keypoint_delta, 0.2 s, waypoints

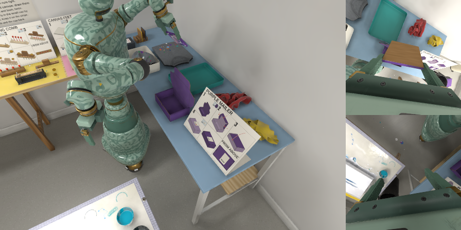R -300 657 486, 0 100 0, 15 0 99, 110. L -4 530 1024, 40 91 10, 60 -18 -78, 100. Base. Camera 1058, 0 76 65, 100 0 0

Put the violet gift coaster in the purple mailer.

R500499500501500501501500501 L495613460483514512502488519 B500500500
